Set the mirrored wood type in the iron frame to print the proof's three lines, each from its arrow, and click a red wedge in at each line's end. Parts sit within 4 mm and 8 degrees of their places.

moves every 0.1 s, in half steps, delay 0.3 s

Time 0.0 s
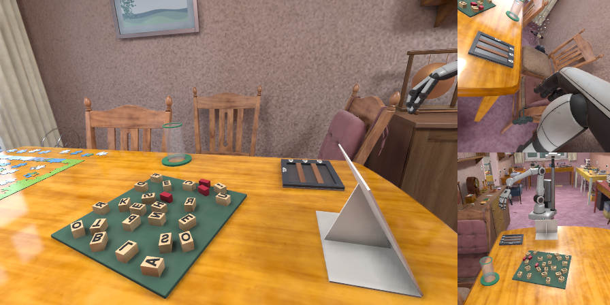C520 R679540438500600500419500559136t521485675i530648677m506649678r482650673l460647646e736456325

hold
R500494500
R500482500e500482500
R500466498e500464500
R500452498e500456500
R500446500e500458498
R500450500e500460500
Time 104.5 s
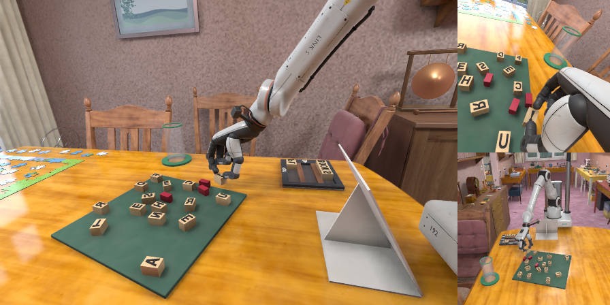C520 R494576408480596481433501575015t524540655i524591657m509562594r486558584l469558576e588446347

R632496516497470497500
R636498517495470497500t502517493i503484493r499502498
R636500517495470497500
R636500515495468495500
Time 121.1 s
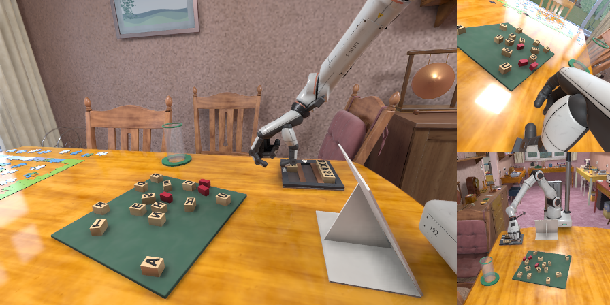C520 R530578413496598478402501520022t524536655i524597657m508562605r486557594l470556585e599446356

R410496395
R410496393
R410496395501500502500
R410498395
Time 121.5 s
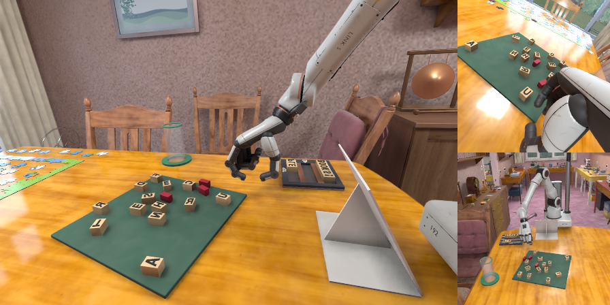C520 R510578390497598480402501519022t524536655i524597657m508562605r486557594l470556585e593443345

R408498394501500502500
R408496394501500502500
R410496395
R409500397501500502500
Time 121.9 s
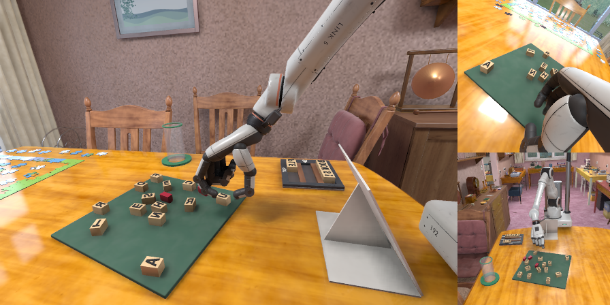C520 R491578367497598481402501519022t524536655i524597657m508562605r486557594l470556585e586443337

R414506404
R426516419
R445526438
R465532463
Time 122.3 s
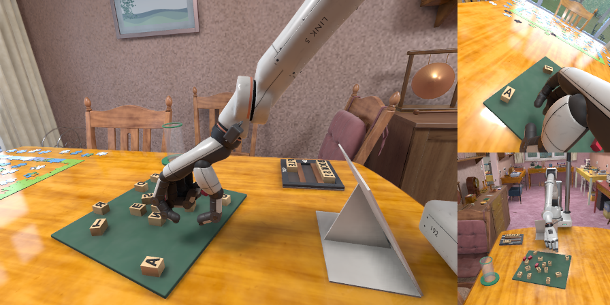C520 R471579344498598482402501519022t524536655i524597657m508562605r486557594l470556585e576446329

R483532484
R492524498
R497514503
R501506502
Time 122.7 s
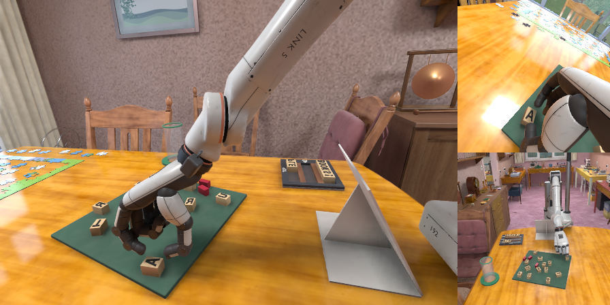C520 R461585332498598482402501519022t524536655i524597657m508562605r486557594l470556585e568451327

hold
hold
R501496502
R503486503
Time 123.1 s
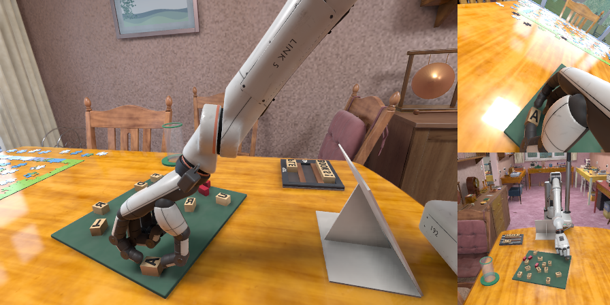C520 R460588332496598482402500519021t524536655i524596656m508562605r486557594l470556585e567452327

R503470505i500501501
R504456509
R507452530
R510458554i500500499
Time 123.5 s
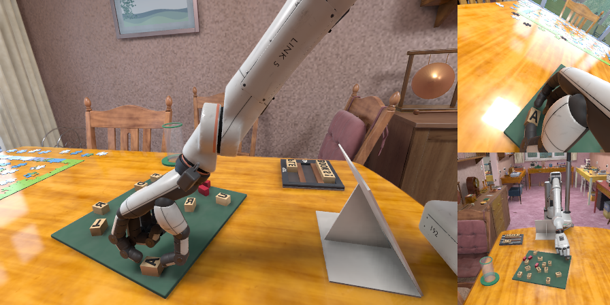C520 R460586332497598482402500519022t524536655i524597657m508562605r486557594l470556585e569451327

R511480566
R510502564
R506516543
R503516521
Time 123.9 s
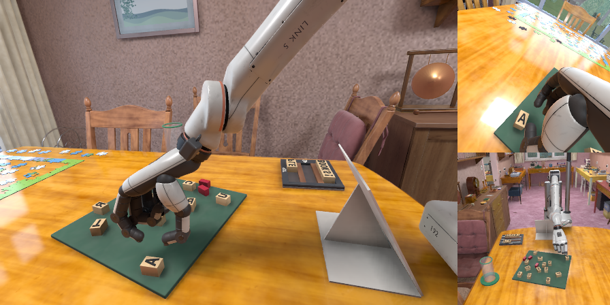C520 R462577342496598482402500519022t524536655i524597656m508562605r486557594l470556585e573448329

R505510505502500500500
hold
hold
hold
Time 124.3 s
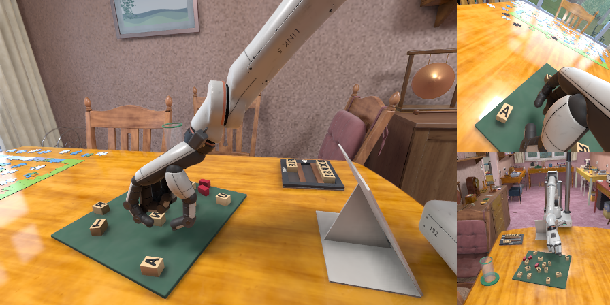C520 R462580348497598482402500519022t524536655i524597656m508562605r486557594l470556585e572450333

hold
hold
hold
R504498501
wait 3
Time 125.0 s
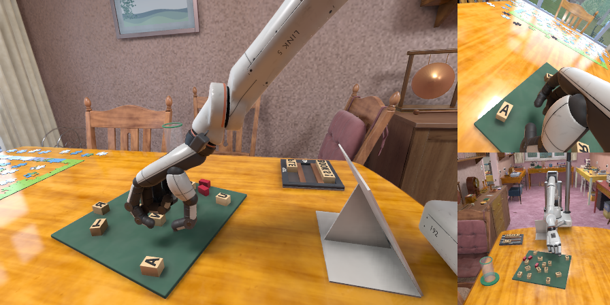C520 R463580348497598482402500519022t524536655i524597656m508562605r486557594l470556585e572450332

R499488494
R498482483
R494494457
R490514436
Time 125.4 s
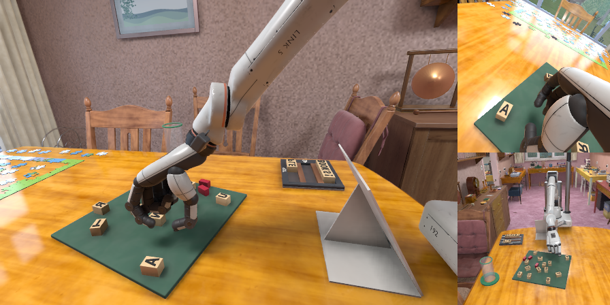C520 R463579348497598482402500519022t524536655i524597656m508562605r486557594l470556585e572450332

R488528438500498500500
R491534453
R496528474
R500516492
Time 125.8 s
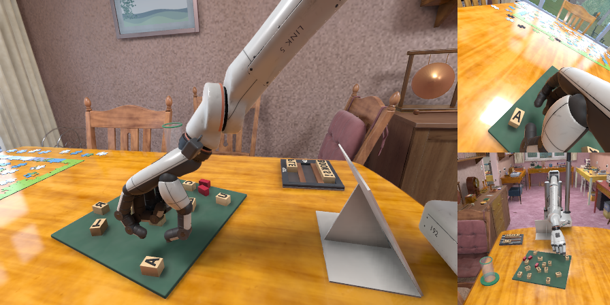C520 R460581337497598483402500519022t524536655i524597656m508562605r486557594l470556585e570450328

R502506500
hold
hold
hold
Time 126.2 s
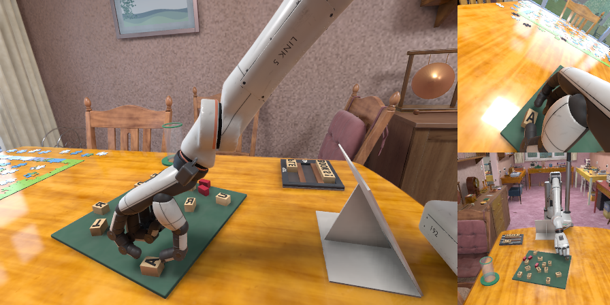C520 R460586333497598482402500518022t524536655i524597656m508562605r486557594l470556585e567452327

hold
R500502500
R500508502500502500500
R500512500
R502508500
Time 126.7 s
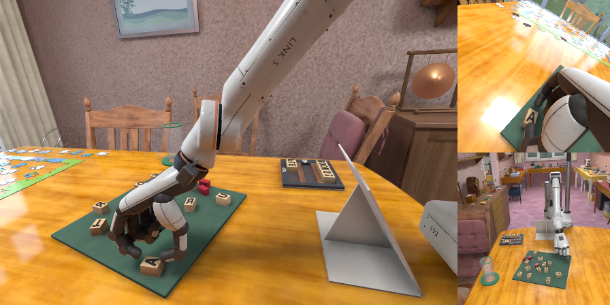C520 R459587333497598482402500519022t524536655i524597656m508562605r486557594l470556585e567452327

R502504500
hold
hold
hold
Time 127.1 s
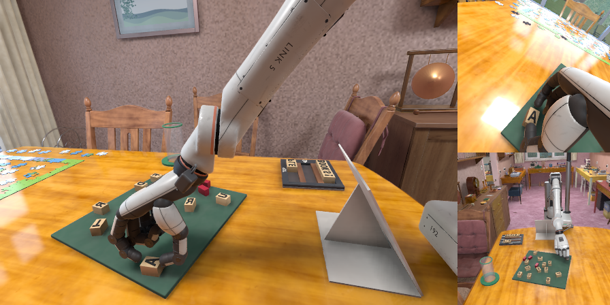C520 R459589333497598482402500519022t524536655i524597656m508562605r486557594l470556585e566453327

Rt501505499i500495500
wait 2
Rt500502500i500495500
Rt500498500i501495500
R502496500t500499500i501498499
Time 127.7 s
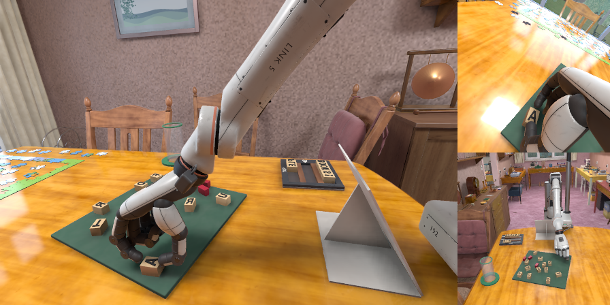C520 R459589333497598482402500519016t524541654i524593656m508562605r486557594l470556585e566453327

R502490500t500506497i501493496m500500497r500500497l500500497
R502480500t501514495i501489494m501500495r500500496l501500496
R504464501t501517494i502485493r500500496
R507452504i503485494m500500495r500500496l501501496
